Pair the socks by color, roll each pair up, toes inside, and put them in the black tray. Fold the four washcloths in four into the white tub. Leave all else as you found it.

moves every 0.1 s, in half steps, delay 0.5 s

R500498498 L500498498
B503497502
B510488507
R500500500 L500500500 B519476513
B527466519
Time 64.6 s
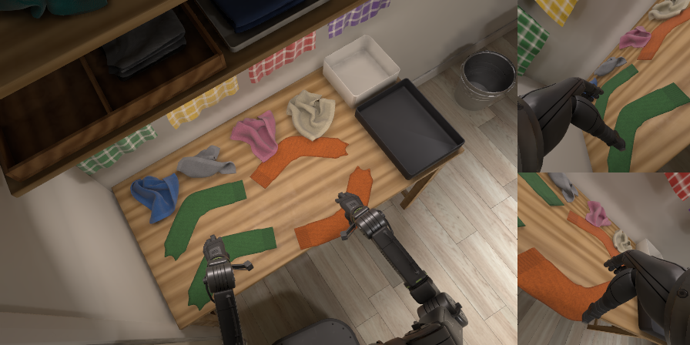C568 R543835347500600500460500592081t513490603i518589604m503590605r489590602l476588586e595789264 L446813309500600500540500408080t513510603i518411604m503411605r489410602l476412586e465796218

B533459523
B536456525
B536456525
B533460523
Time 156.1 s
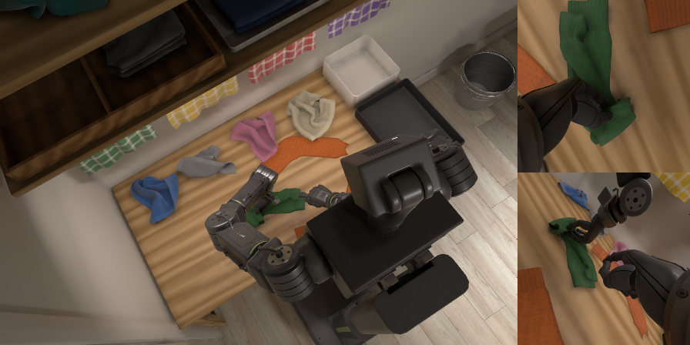C568 R517848358488599512422483560000t527565579i524592602m504534553r492532549l482531546e602787378 L467864357446562443458421455001t514466603i518453605m503452604r490457602l477456592e454775318

R421536454509514511500
R421530470509512511500
R431520485507510509500
R446512497505508507500
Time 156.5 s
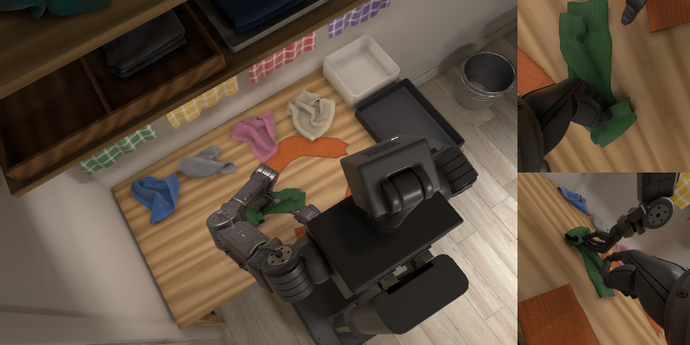C568 R508855347483597518428476565000t527565579i524592602m504534553r492532549l482531546e595797357 L467864358445562444457421456001t514466603i518453605m503452604r490457602l477456592e455775319

R463506503
hold
R494500501
hold
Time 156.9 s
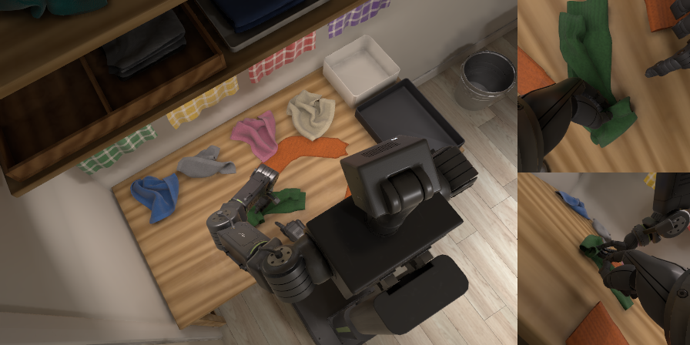C568 R495862337479594525436467569000t527565579i524592602m504534553r492532549l482531546e580800342 L467864358445562444457421456001t514466603i518453605m503452604r490457602l477456592e455775319

hold
hold
hold
hold
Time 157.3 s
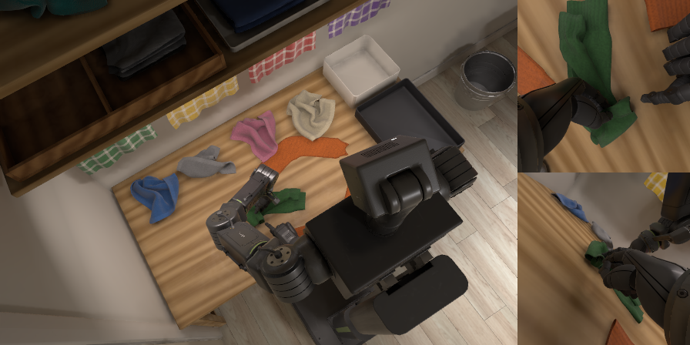C568 R485864336476593529440463571000t527565579i524592602m504534553r492532549l482531546e571798337 L466864358445562444457421456001t514466603i518453605m503452604r490457602l477456592e455775319

R504500500 L504498500
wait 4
R497498508500496500500
R492498515500490502500
R487500527500482502500
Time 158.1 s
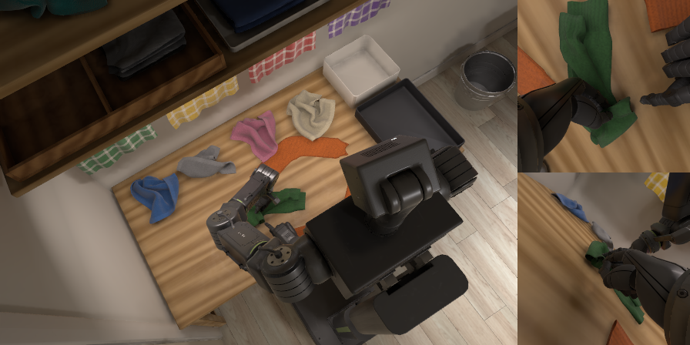C568 R485864337476593529440463571000t527565579i524592602m504534553r492532549l482531546e571798337 L467864358445562444457421456001t514466603i518453605m503452604r490457602l477456592e455775319

R482504532500476500500
R481514536500474500500
R484522534500474500500
R489528527500474500500
R492530517500476500500
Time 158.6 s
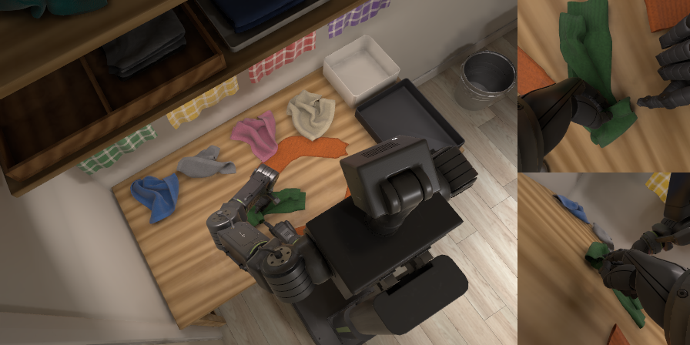C568 R484864338475593528438463569000t527565579i524592602m504534553r492532549l482531546e571798339 L467864358445562444457421456001t514466603i518453605m503452604r490457602l477456592e455775319

R497528510500480500500
R500522504500486500500i500500499
R502514502500492500500i500501499 L502496498502500498500t500495498i499504499m500499501r499497501l499496501
L502494498505500495500t499505500i500495500m500493501r500493500l499490501
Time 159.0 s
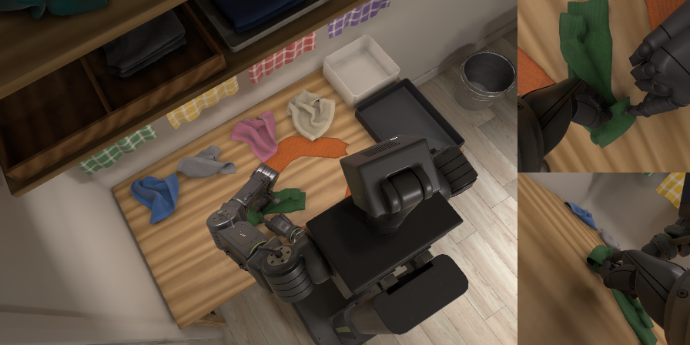C568 R480867344471593524428463559000t527565579i524592602m504534553r492532549l482531546e571798345 L467864358445562444457421456001t514466603i518453605m503452604r490457602l477456592e455775319

L502494500507500493500t499512501i500490500m500490501r500489500l501489500
L502494500507500493500t499514502i500489500r501492499l501490499
L504494500507500493500t500509501r500492500
L502494500507500493500i500497500r500494500l500495500
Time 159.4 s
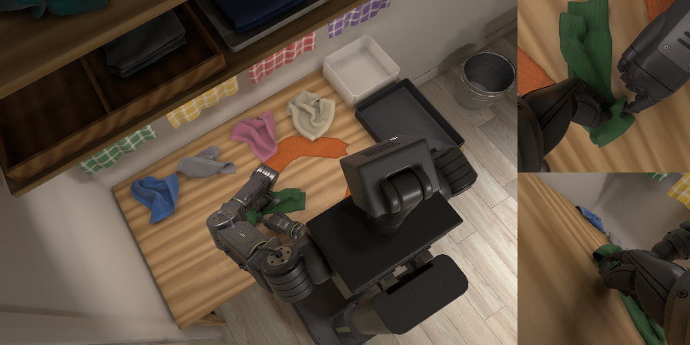C568 R479872346469593520422463550000t527565579i524592602m504534553r492532549l482531546e569797348 L467864358445562444457421456001t514466603i518453605m503452604r490457602l477455592e455775319

L502494500507500493500t500501500
L502494500507500495500
L502494498507500495500
L504492499507500493500t500502500i500498500m500497500r500498500l500498500
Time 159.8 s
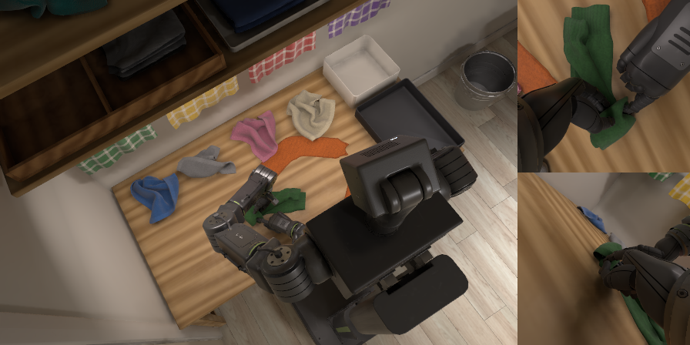C568 R479872346469593520421463549000t527565579i524593601m504534553r492532549l482531546e569797349 L467863358447565446454424453020t513476604i518444605m503443605r490447602l477444592e453774317

L506490503509500489500t500504500i500496500m500495500r500496500l500496500
L507486505514500486500
L505478505521500480500
L502470500525500475500
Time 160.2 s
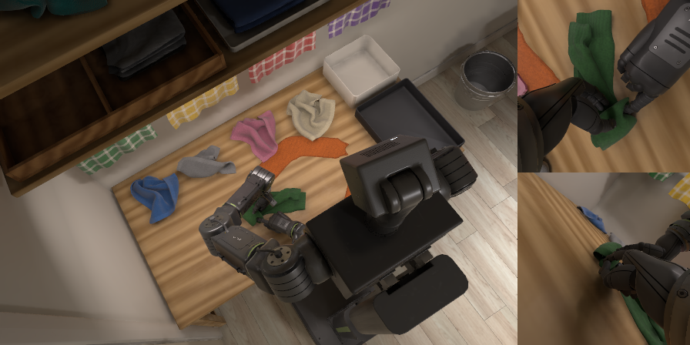C568 R479872346469593520421463549000t527565579i524593601m504534553r492532549l482531546e569797349 L467863358450570449451429450026t513480605i518441605m503442605r490441602l477439592e451774315

L495466495528502471500
L485466490530500469500
L478470483530500467500
L472476478530500467500
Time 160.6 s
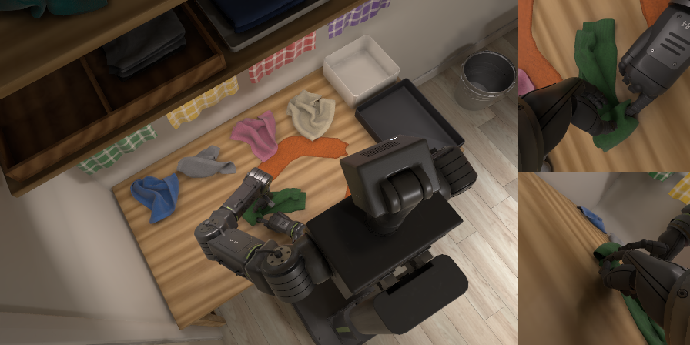C568 R479872346469593520421463549000t527565579i524593601m504534553r492532549l482531546e569797349 L468861359454575453447434446032t513483605i518438605m503438605r490438602l477436592e448773312

L470484478530500469500
L468490478530500469500
L468498478530500469500
L466506478530500469500
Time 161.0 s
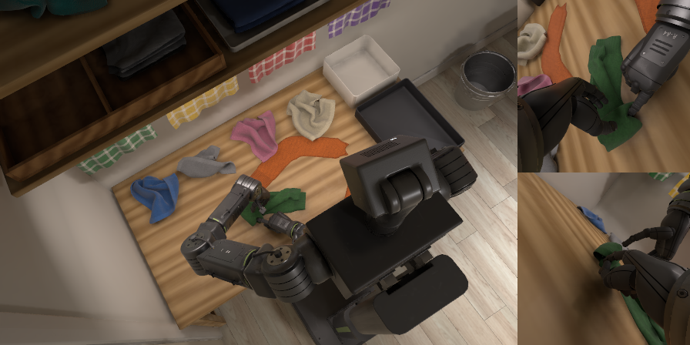C568 R479872346469593520421463549000t527565579i524593601m504534553r492532549l482531546e569797349 L467856359469590469437456436034t513484605i518437605m503437605r490437602l477436592e441770302

L470514482530500471500
L474522485530500471500
L481530490530500469500
L489534493530500469500
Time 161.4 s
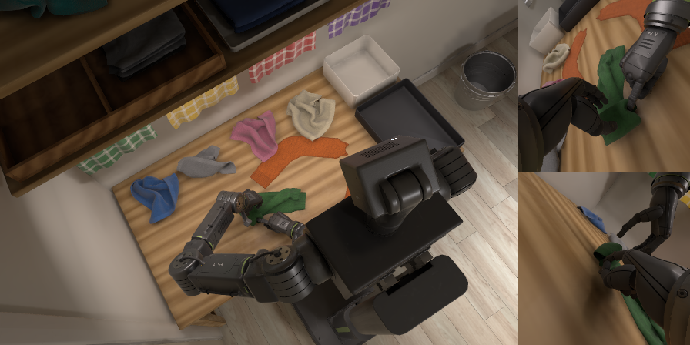C568 R479872346469593520421463549000t527565579i524593601m504534553r492532549l482531546e569797349 L462854356487598487431481430034t513484605i518437605m503437605r490437602l477436592e435766289

L495536495530500471500
L499534496527500477500
L502532498518500486500
L504530500
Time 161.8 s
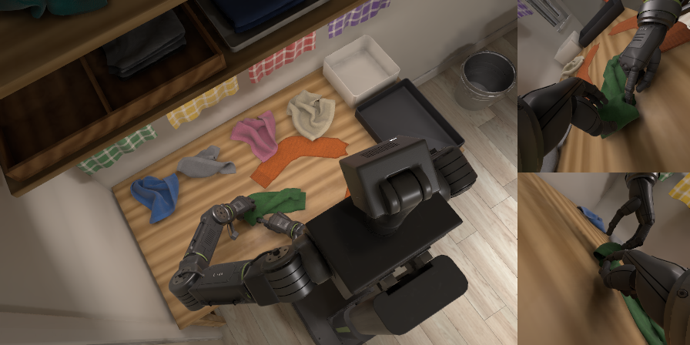C568 R479872346469593520421463549000t527565579i524593601m504534553r492532549l482531546e569797349 L457857353505600504429506429034t513484605i518437605m503437605r490437602l477436592e436767280

L506524501
L506518501
hold
hold
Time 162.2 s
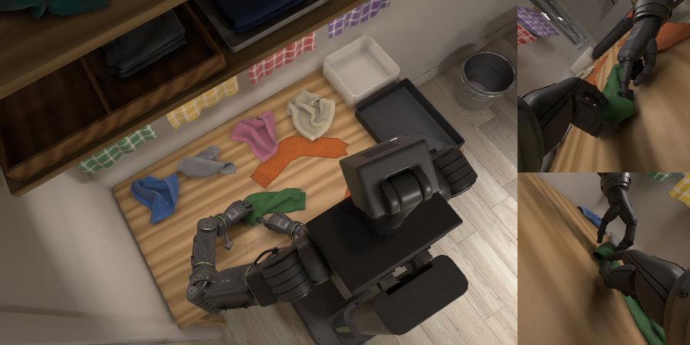C568 R479872346469593520421463549000t527565579i524593601m504534553r492532549l482531546e569797349 L456863353521595521432530432034t513484605i518437605m503437605r490437602l477436592e444777277

Lm501500500
hold
hold
hold
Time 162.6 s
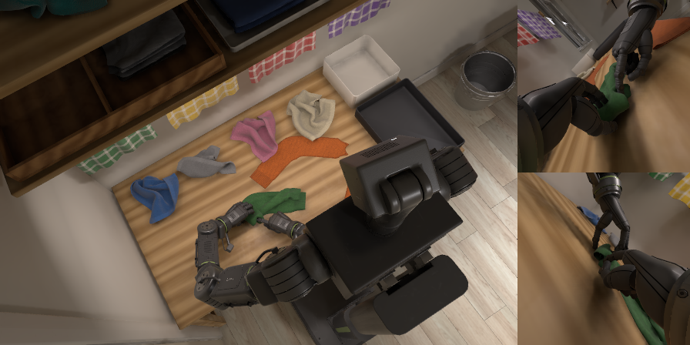C568 R479872346469593520421463549000t527565579i524593601m504534553r492532549l482531546e569797349 L457867353523595523433532433034t513484605i518437605m503437605r490437602l477436592e449781280

hold
Lm500501501
hold
Li500501500
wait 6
Lm499500499
hold
hold
L504504500500500498500t500499500r500503500l500503500
L506504503502500498500t500494499i500503499m501501500r500506500l500506500
L506504503505500495500t501489498i500505499m501502500l500505500
L508502503507500493500
L506502503509500491500t501489497i500507499m500503499r500502500l500502500
L506502503511502489500t501491498i500507499m500504500r500502500
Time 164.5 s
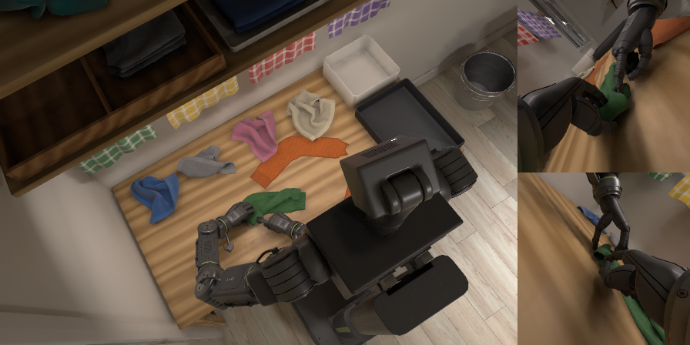C568 R479872346469593520421463549000t527565579i524593601m504534553r492532549l482531546e569797349 L457867353522595523433532433034t513484605i518438605m503438605r490437602l477436592e449782280

L506502501514500488500i500506499r500502500l500502500
L508502501514500484500t500494499i500506499m500503500r500503500l500502500
L506504501516500484500i500506499m500503500r500503500l500503500
R502496498 L506504503514500484500t501494499i500507499m500503500r500503500
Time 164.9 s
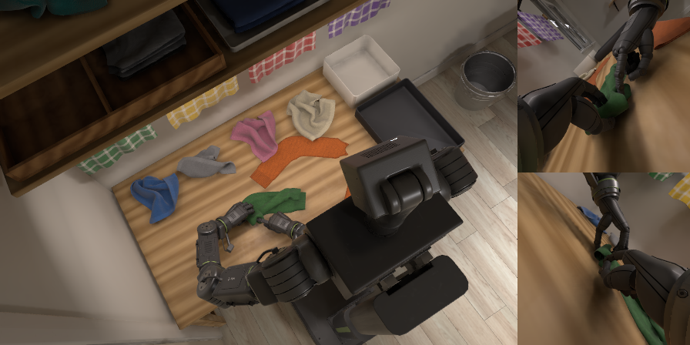C568 R479872346469593520421463549000t527565579i524593601m504534553r492532549l482531546e569797349 L457867354525593526434536434023t513475603i518440605m504439604r490442602l477441592e450783281

R502488498e502498512 L508502503509500489500m500504500l500502500
R506476497 L508500503t501494498r500502500l500502500
R513464494 L508498503t501493498i499507498m500504499r500503500l500502500
R524460487 L508496503i499508498l500502500
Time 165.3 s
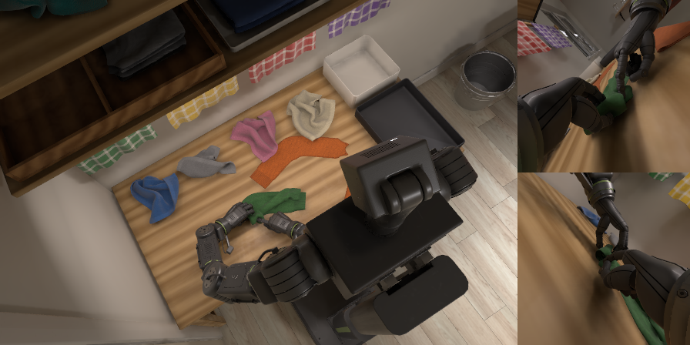C568 R479872346469593520421463549000t527565579i524593601m504534553r492532549l482531546e569797349 L458867354532589533437546437014t513469602i518444604m504443604r490445602l477443592e453785285

R532466482 L508494503
R537476478 L506494503m500504499
R533488480 L506496503r500502500l500501500
R528496483 Lt501492497
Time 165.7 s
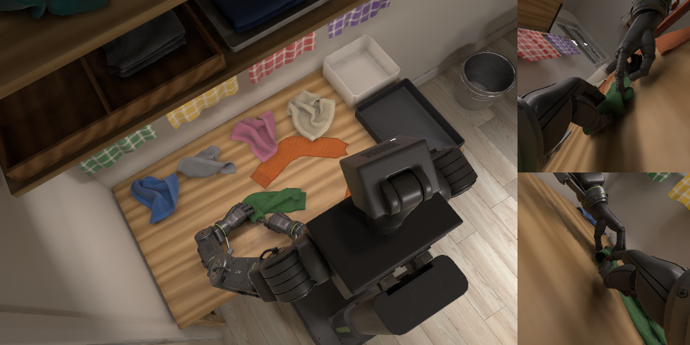C568 R479871346469593520421463549000t527565579i524593601m504534553r492532549l482531546e570797350 L459867355539584539441555441011t513469602i518445605m503444605r490447602l477446592e457787291

hold
Li500507498
hold
hold
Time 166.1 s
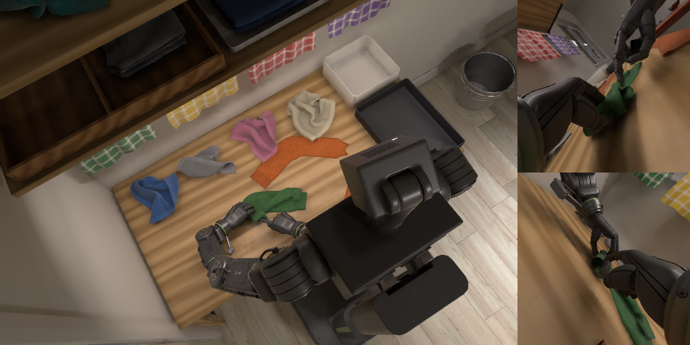C568 R484865343469593520421463549000t527565579i524593601m504534553r492532549l482531546e577798353 L459867355539584539441555441010t513469603i517446605m503446605r489449603l476448592e456787290

hold
hold
hold
hold
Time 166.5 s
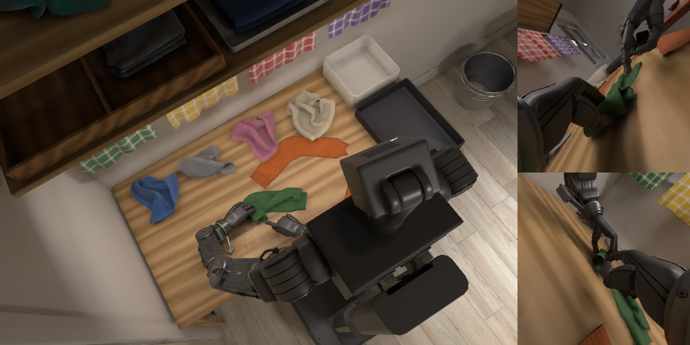C568 R487864341469593520421463549000t527565579i524593601m504534553r492532549l482531546e580798352 L460866356539584539441555441010t513469602i518446605m503446605r489449603l476449592e456787289

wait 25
L502496500497502506500e485492488
L504490502492504513500e473484470
L508482503485506522500e461474455
L512478503483506526500e455466454
L514474504480506530500e452462464
L515474506480506532500
L517476508478506532500m500503499
L519478510480506532500i500507498
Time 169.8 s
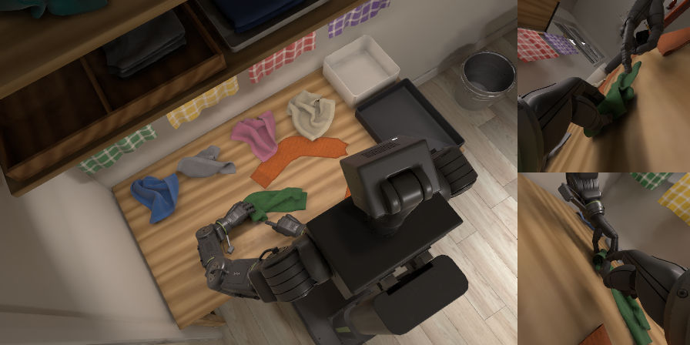C568 R487864341469593520421463549000t527565579i524593601m504534553r492532549l482531546e580798352 L460866356536586537439552440010t513469602i518446605m503446605r489449603l476449592e454786287

R506498501 L521480511480506532500l500501500
R508498499500502502500 L523480511478506530500r500501499
R510498499500504502500 L523482511478506530500t500491497
R512498499500506500500 L525486511478506530500
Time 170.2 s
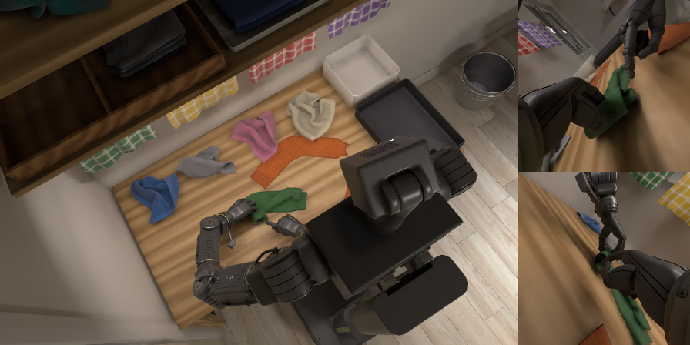C568 R487864341469593520421463549000t527565579i524593601m504534553r492532549l482531546e580798352 L461863356522594524429533438009t514469602i518447605m503447605r489450603l476449592e447780280

R514498500500508500500 L525488511478506532500r500501500e484466563
R516498500500508500500 L525490513478506532500e494474564
R514498502500506500500 L527492513478506532500i499507498e502484563
R514498502500506500500 L527496513478506534500
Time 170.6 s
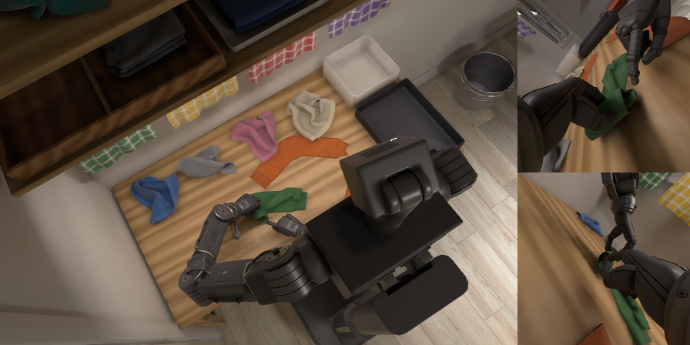C568 R488864341469593520422463550000t527565579i524593601m504534553r492532549l482531546e580798352 L463860358504599511423510438009t514469603i518447605m503447604r489450603l476449592e439772283

R514498500500506500500 L527498513478506534500r500501500
R514498500500508500500 L527500513480506534500
R514498500500508500500 L527500511480506532500
R514498500500508500500 L527504511478506532500
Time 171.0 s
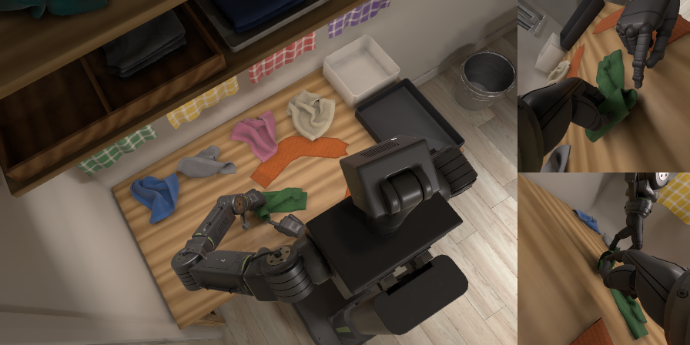C568 R490864341469593521424462553000t527565579i524593601m504534553r492532549l482531546e581799351 L467858360486599498420488441009t514469603i518447605m503447604r489450602l476450592e436766293

R514498500 L527506509478506532500m500502500
R512498501502506500500 L527508509478506532500
R510498501 L527510507478508532500
R508500499500504500500 L525512507478508532500t501490497m500503499r500501500l501501500
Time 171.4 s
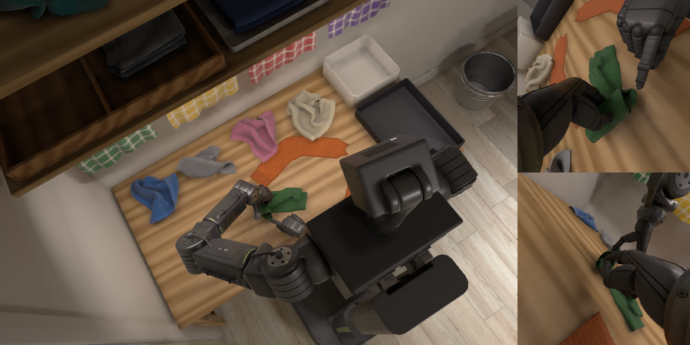C568 R492864342470593522426463556000t527565579i524593601m504534553r492532549l482531546e583799351 L470858362467593485423465447009t513469603i517448604m503448604r489451602l476450592e438766303

R506500499 L522514505480506532500
L518516502482506528500
L514514500485504522500t500489496i500507498r500501500
L510510499490504517500
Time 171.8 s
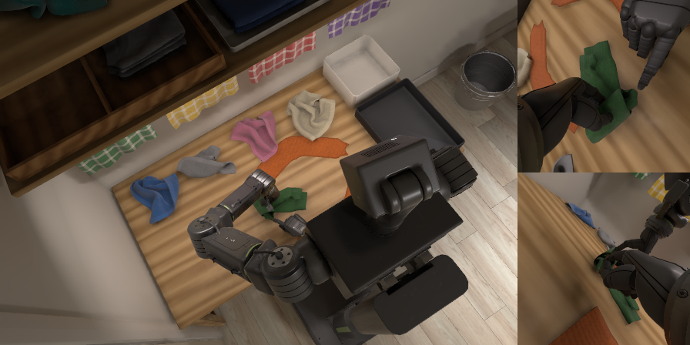C568 R494864342471593523428463558000t527565579i524593601m504534553r492532549l482531546e584799350 L474858363452585476428447455009t513469603i517448604m503448604r489451602l476450592e445768314

L506506499
hold
hold
hold
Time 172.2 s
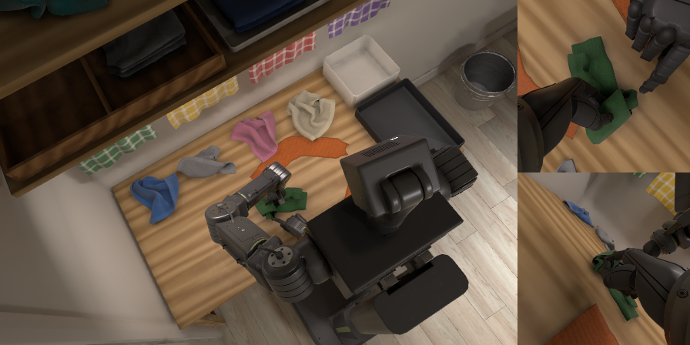C568 R495864342472593524429463560000t527565579i524593601m504534553r492532549l482531546e585799349 L477861364435569467440427467008t514469603i517448604m503449604r489451603l477451592e455771324

hold
R500494502
R495488507
R490488517
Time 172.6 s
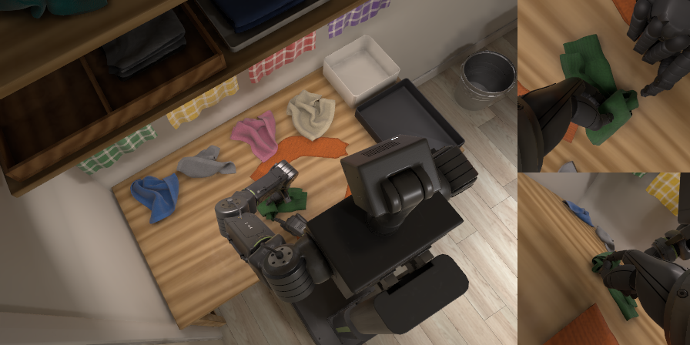C568 R495864342472593524429463560000t527565579i524593601m504534553r492532549l482531546e585799349 L478862364430562465445422472008t514469603i517449604m503449604r489452603l477451592e460773327

R487490525
R484498528e485496520
R484506528
R485516526
R487524523
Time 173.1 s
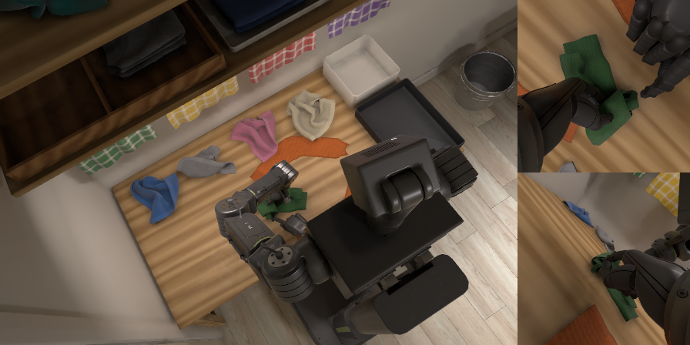C568 R495863343472593524429463560000t527565579i524593601m504534553r492532549l482531546e585799350 L478862364430562465445422472008t514469603i517449604m503449604r489452603l477451592e460773327

R490528515
R495528507
R500524504
R500518502
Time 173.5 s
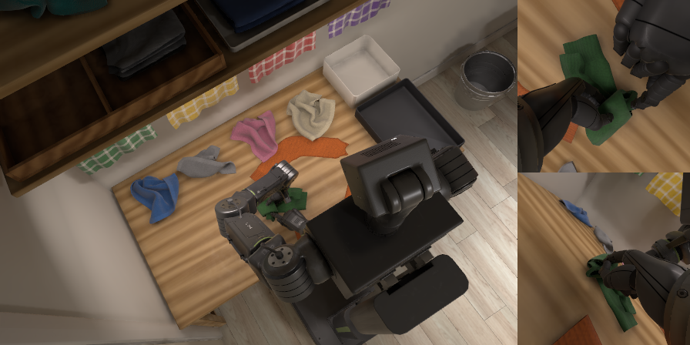C568 R492863347472593524429463560000t527565579i524593601m504534553r492532549l482531546e583799353 L478862364430562465445422472008t514469603i517449604m503449604r489452603l477451592e460773327

L500496498500500498500t500494498i500504499m501500500r500498500l499498500
Ri500499501 L502494500503500494500t499503500i500498500m501496500r500493500l500494500
R502500498 L502494500503500492500t499510501i500494501m500493501r500490499l500491500
L502494500503500492500t499510501i500494501m500494501l500491500
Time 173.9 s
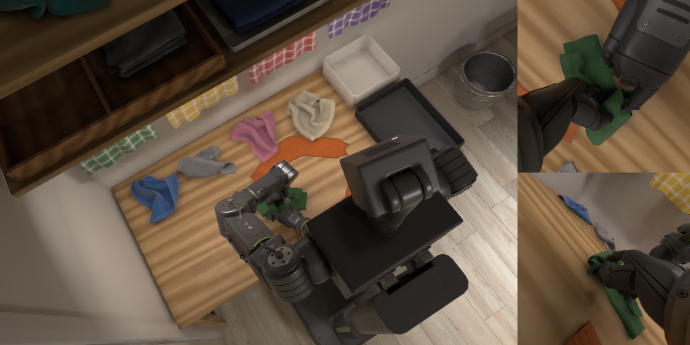C568 R490867350472593524429463560000t527565579i524593601m504534553r492532549l482531546e579798352 L478862364430562465445422472008t514469603i517449604m503449604r489452603l477451592e460773327

R502500498 L500494498503500492500t499509501i500495501
L502494498505500493500t500503500i500498500
L502494498505500491500
L502494500505500491500t500499500i500501500
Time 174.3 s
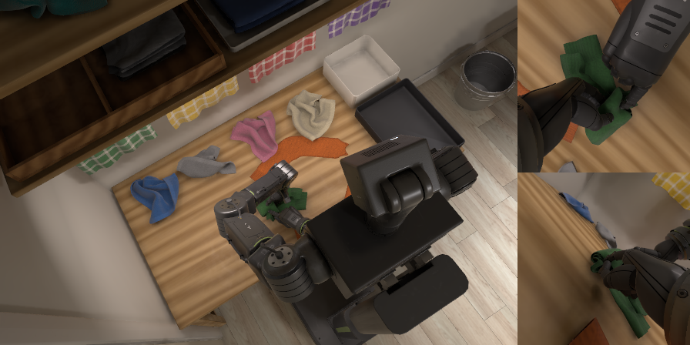C568 R489870351472593524429463560000t527565579i524593601m504534553r492532549l482531546e578798352 L478862364431563466444423471011t514471604i517447605m504447604r489449603l477448592e459773326

L502494498503500490500
L504494499505500491500t500502500i500498500m500497500r500497500l500497500
L506490501506500487500t500508500i500492500m500492500r500491500l500492500
L508484503510500481500
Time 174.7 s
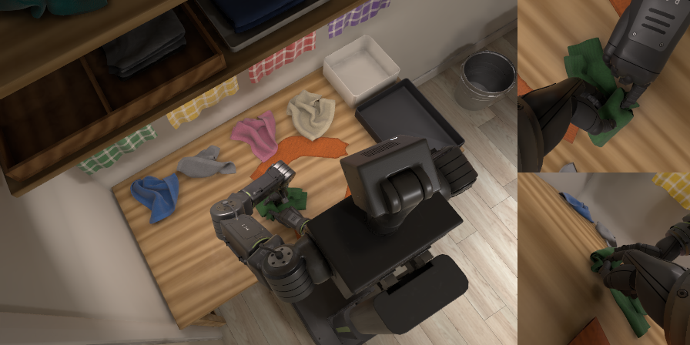C568 R489870351472593524429463560000t527565579i524592602m504534553r492532549l482531546e578798351 L478861364434567467440426470027t512481605i517441606m504442605r489442602l477440592e457772325

L506476503514498471500e461482473
L502468500518498466500
L495464495519498460500
L487466490521498458500
